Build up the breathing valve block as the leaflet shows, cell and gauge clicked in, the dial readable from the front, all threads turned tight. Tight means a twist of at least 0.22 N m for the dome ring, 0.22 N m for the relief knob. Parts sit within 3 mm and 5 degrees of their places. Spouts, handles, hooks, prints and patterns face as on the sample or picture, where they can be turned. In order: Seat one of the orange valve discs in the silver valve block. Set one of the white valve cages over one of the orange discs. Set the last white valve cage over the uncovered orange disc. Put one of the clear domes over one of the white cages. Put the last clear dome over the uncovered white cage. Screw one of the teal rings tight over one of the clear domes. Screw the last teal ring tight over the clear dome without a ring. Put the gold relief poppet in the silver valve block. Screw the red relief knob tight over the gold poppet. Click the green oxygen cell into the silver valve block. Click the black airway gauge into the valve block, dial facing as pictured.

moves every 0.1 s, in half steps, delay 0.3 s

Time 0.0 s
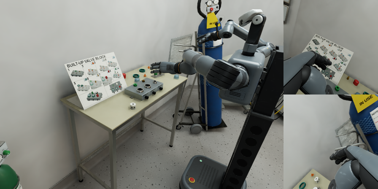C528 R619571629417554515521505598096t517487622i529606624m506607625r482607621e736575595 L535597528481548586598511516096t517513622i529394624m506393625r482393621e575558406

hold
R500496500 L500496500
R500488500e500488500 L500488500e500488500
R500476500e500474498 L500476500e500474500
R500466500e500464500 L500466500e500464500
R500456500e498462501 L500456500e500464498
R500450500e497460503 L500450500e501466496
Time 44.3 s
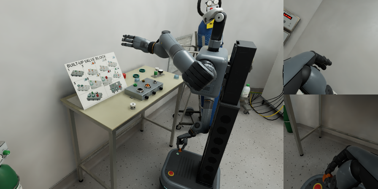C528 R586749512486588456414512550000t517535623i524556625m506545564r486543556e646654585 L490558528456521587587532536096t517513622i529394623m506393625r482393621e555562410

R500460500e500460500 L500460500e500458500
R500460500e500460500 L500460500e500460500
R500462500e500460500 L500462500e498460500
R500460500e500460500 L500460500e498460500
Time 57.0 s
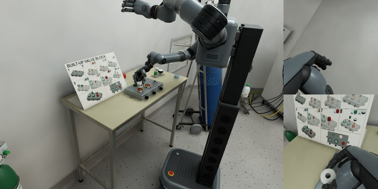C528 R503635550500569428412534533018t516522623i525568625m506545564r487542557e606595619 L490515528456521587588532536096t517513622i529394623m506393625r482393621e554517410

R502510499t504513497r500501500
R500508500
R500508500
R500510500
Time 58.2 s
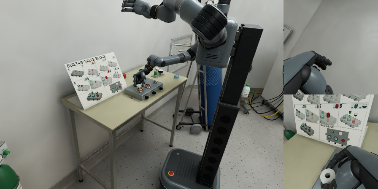C528 R502640550499569428411532533019t518521623i525568625m506545564r486543557e607596617 L490515528456521587588532536096t517513622i529394623m506393625r482393621e554517410

R507508496504500515500
R503508497
R500506498
hold
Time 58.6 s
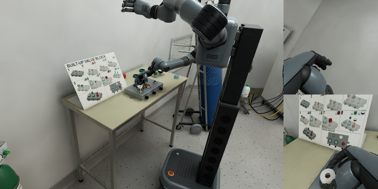C528 R504642549487573433407515534018t518521623i525568625m506545564r486543557e615600614 L490515528456521587588532536096t517513622i529394623m506393625r482393621e554517410

hold
hold
Rt500507499i499493498
R500502500t500499500i500499500
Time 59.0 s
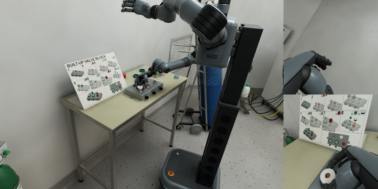C528 R504643549487572432407515534018t518521623i525568625m506545564r486543557e615601613 L490515528456521587588532536096t517513622i529394623m506393625r482393621e554517410

Ri500501500
Rt501499500i500502500
Rt500498500i500502500
R501498502t500497500i500503500
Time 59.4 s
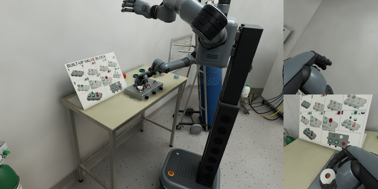C528 R504643549486572432407515534021t517520623i525569625m506545564r486543557e615601613 L490515528456521587588532536096t517513622i529394623m506393625r482393621e554517410

R501488504t500492500i501510500m500499504r500499504
R502476511t500490500i501512500m500499507r500499505
R507466522t500493500m500499509r500499505
R511462538m500500506r500499505
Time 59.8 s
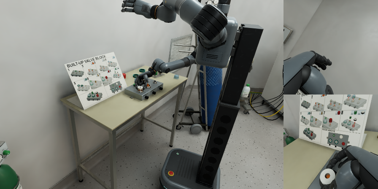C528 R504643549487572432407515534024t517518623i526572625m506545564r486543557e615601614 L490515528456521587588532536096t517513622i529394623m506393625r482393621e554517410

R522470561500506500500m500500504r500499504e531474542
R532482582500512500500r500499504e552472541
R539492594500520500500m500500502e567476529
R541498594502524500500
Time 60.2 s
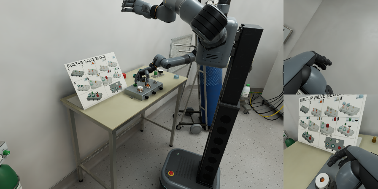C528 R506635556486572433407514535037t517510623i527582625m506543573r487541564e617598618 L490515528456521587588532536096t517513622i529394623m506393625r482393621e554517410

R543502595502526500500
R540504596500528500500
R541506594500528500500
R541508594502528500500
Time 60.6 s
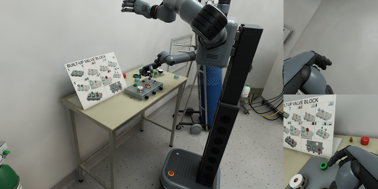C528 R514634577475573436414514549037t517509623i527583625m506543575r487541566e631593625 L490515528456521587588532536096t517513622i529394623m506393625r482393621e554517410

R539506594502528500500e558484491
R538506596500530500500e552484490
R539508594500530500500e549488485
R541508594502528500500e543490484
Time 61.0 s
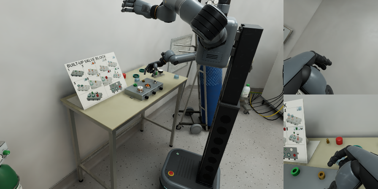C528 R523636601461573444428514568037t517509623i527583625m506543575r487541567e649588624 L490515528456521587588532536096t517513622i529394623m506393625r482393621e554517410

R539506594502528500500e537492482
R539506594502528500500e531494481
R539508594502528500500e527498482
R539506594502530500500e521502482
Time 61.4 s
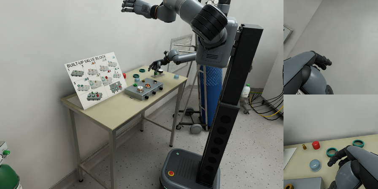C528 R530637620451573453443514581037t517509623i527583625m506543575r487541567e657586622 L490515528456521587588532536096t517513622i529394623m506393625r482393621e554517410

R539506594500530500500
R537506593500528500500
R537506593502528500500
R539508594502530500500
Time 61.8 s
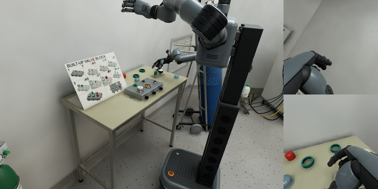C528 R540639644441573467464513593037t517509623i527583625m506543575r487541567e664585618 L490515528456521587588532536096t517513622i529394623m506393625r482393621e554517410

R537510595502530500500e494510492
R533514594502528500500
R525522591502524500500
R519530583500520500500
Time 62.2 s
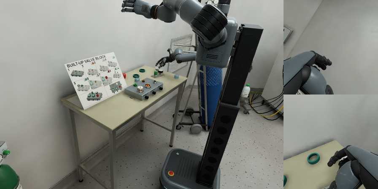C528 R547640663435573479483513598037t517509623i527583625m506543575r487541567e665586615 L490515528456521587588532536096t517513622i529394623m506393625r482393621e554517410

R505536565500512500500
R494542542502506499500
R491534520
R490522506
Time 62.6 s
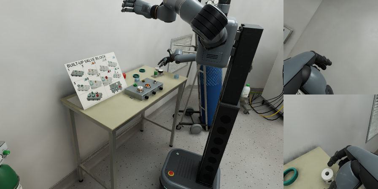C528 R551647684432573490499513599037t517509623i527583625m506543575r487541567e658590616 L490515528456521587588532536096t517513622i529394623m506393625r482393621e554517410

R496510501500500500500
hold
hold
hold
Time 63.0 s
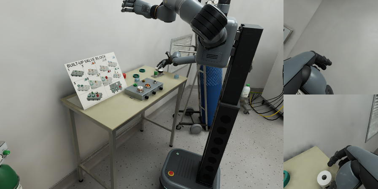C528 R549653686433573491500512599037t517509623i527583625m506543575r487541567e653593616 L490515528456521587588532536096t517513622i529394623m506393625r482393621e554517410

R494508499t500502500i500498500
R488514499t500505500i500496500
R486514499i500496500
R487510501t500504500i500495500e489504503
R494506501t500503500i500495500e495502503
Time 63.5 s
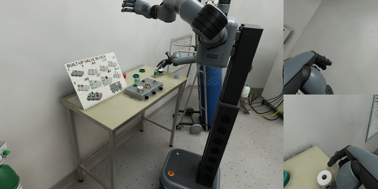C528 R549653686433573491500512599037t517510623i527582625m506543575r487541567e653593616 L490515528456521587587532536096t517513622i529394623m506393625r482393621e554516410

Rt499503500i499494500e498500500
Rt499503500i499494499
Rt500504500i500494499
Rt500504500i499494500
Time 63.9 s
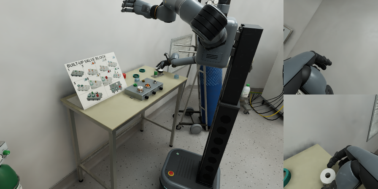C528 R546656686433573491500512599029t517515623i526577625m506543575r487541567e650595616 L490515528456521587588532536096t517513622i529394623m506393625r482393621e554517410

Rt500504500
Rt500504500i500496500
Ri500497499m500500499
Rt501508499i500493498m500500497r500500497
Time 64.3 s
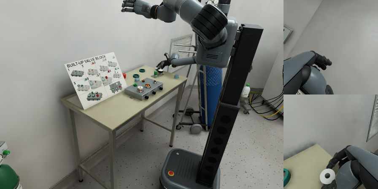C528 R546656686433573491500512599022t517518623i526570625m506543575r487541567e650594616 L490515528456521587587532536096t517513622i529394623m506393625r482393621e554516410

Rt501511498i499490497
Rt501511498m500500497r500500497
Rt501513498i499488497m500500497r500500497
Rm500500497r500500497
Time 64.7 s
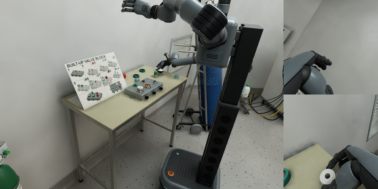C528 R546656686433573491500512599020t517520624i525568625m506543573r487541565e650594616 L490515528456521587588532536096t517513622i529394623m506393625r482393621e554517410

Rt502513498i499487497m500500497r500500497
Rm500500497r500500497
Ri499487496m500500497
Rm500500497r500501497
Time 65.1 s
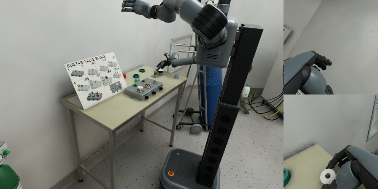C528 R546656686433573491500512599018t516521623i525567625m506543570r487541562e650594616 L490515528456521587588532536096t517513622i529394623m506393625r482393621e554517410

R500500500
R500488500m500501498
R500474498m500501498r500501499
R498452491
R495438478e526480510
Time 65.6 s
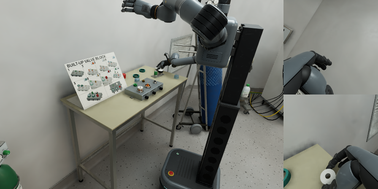C528 R546655686433573491500512599018t516521624i525567625m506544565r487541557e650594616 L490515528456521587588532536096t517513622i529394623m506393625r482393621e554517410

R487438452498500500500e529484501
R483448426496500499500e523496489
R477460410494500501500e516508477
R474472403494500501500e509514473
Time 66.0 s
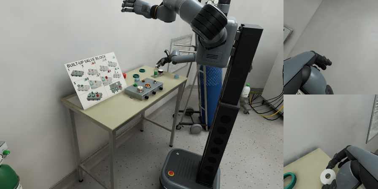C528 R546644683433573491500512599019t516521624i525567625m506545564r486542557e656591617 L490515528456521587588532536096t517513622i529394623m506393625r482393621e554517410

R474484403494500501500
R476490404494500501500t504514497
R475492401494498501500e495522468
R475492399494498499500e493520471
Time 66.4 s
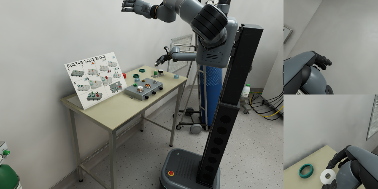C528 R542637666433573489501515599019t516521624i525567625m506545564r486542557e658592613 L490515528456521587588532536096t517513622i529394623m506393625r482393621e554517411

R475492399492500498500e487520470
R475492401492500500500e483522467
R475492401494500501500e481522467
R475492401494498501500e479522466
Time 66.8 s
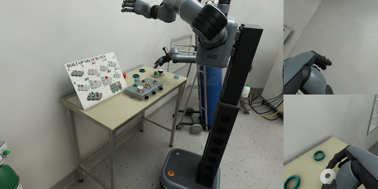C528 R536634641433573485501520598019t517521623i525567625m506545564r486542557e656599604 L490515528456521587587532536096t517513622i529394623m506393625r482393621e554516411

R477492402494498501500e476522465
R477494402494500499500e474522465
R475494401494500499500e470520464
R475492401494500501500e468518461
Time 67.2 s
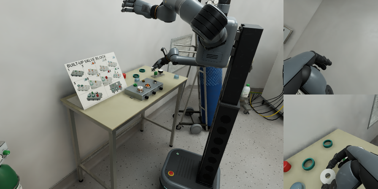C528 R531632622433572482501525597019t517521623i525567625m506545564r486542557e653602598 L490515528456521587587532536096t517513622i529394623m506393625r482393621e554517410

R477494402494500501500e468516461
R477496402494498501500e466514461
R476500404494498499500e464512460
R477504408494500499500t502513498e462510478
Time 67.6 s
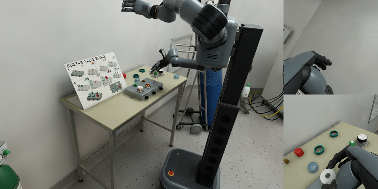C528 R526630597433571479501529596019t517521623i525567625m506545564r486542557e645608587 L490515528456521587587532536096t517513622i529394623m506393625r482393621e554517411

R480512423e467506502
R485520443e475504502
R492522465e487502503
R498518483e493500511
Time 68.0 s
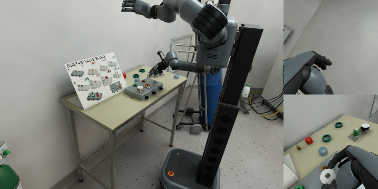C528 R521630578434571476501532595019t517521623i525567625m506545564r486542557e639610582 L490515528456521587587532536096t517513622i529394623m506393625r482393621e554516411

R501510494
R500502500
hold
hold
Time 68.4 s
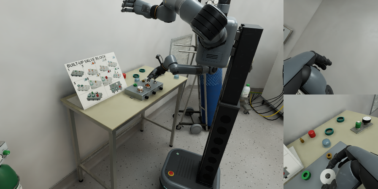C528 R519634569434571476501533594019t517521624i525567625m506545564r486542557e635610583 L490515528456521587588532536096t517513622i529394623m506393625r482393621e554516410

R500506500
R500514498
R500518498
R500518500
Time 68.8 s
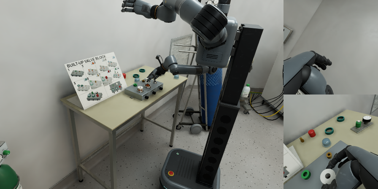C528 R519635569434571476501533594019t517521624i525567625m506545564r486542557e635610584 L490515528456521587588532536096t517513622i529394623m506393625r482393621e554517410

R500516500
R500514500
R501508504
R501502506
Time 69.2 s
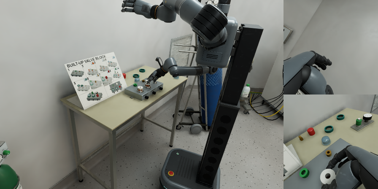C528 R519639568434571476501533594019t517521624i525567625m506545564r486542557e635610584 L490515528456521587588532536096t517513622i529394623m506393625r482393621e554517410

R501500504502500500500
R500500502504500501500
R500504498512500501500
R499508494520500501500
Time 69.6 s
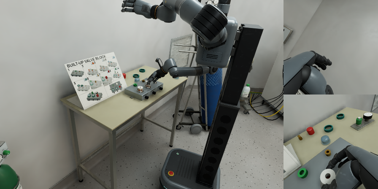C528 R519640569434571476501533595019t517520624i525567625m506545564r486542557e635610584 L490515528456521587588532536096t517513622i529394623m506393625r482393621e554517410

R500510492527500500500e483502504
R500508492525500500500
R499508494515500499500
R499508498
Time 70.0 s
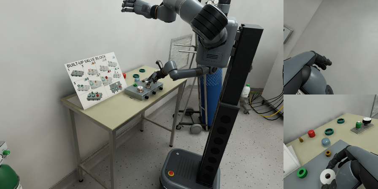C528 R519642568433573486501519598019t517520624i525567624m506545564r486542557e633610584 L490515528456521587588532536096t517513622i529394623m506393625r482393621e554517410

hold
hold
R502500500
hold
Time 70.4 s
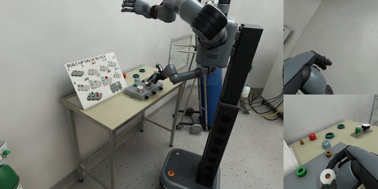C528 R519643568433574491501513599019t517520624i525567624m506545564r486542557e632611584 L490515528456521587588532536096t517513622i529394623m506393625r482393621e554517410

Rt501511498i499491498
Rt501504499i500497499
R500502500t500499500i500501500
Rt500498500i500501500
Rt500498500i500501500
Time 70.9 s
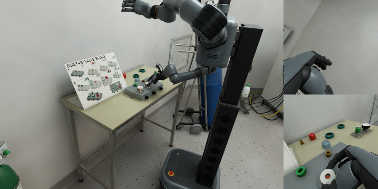C528 R519643568433574491501513599019t516520624i525567625m506545564r486542557e632610584 L490515528456521587588532536096t517513622i529394623m506393625r482393621e554517410

Rt500498500i500502500
R500498500t501495500i501507500m500500502r500499502
R504490499t500491500i501512500m500500506r500499505
R508478502t500488500i501515500r500498506
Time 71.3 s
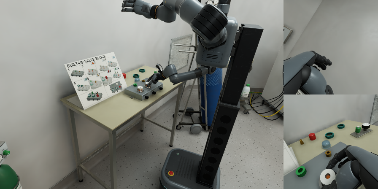C528 R519644568433574491501513599023t516518624i526569625m506545564r486542557e632610584 L490515528456521587588532536096t517513622i529394623m506393625r482393621e554517410

R511468507t500492500m500500506r500499506
R510466517502498500500m500500505r500499505
R501474539502492500500m500499505
R488488565500486500500i500501500r500500502e512490554
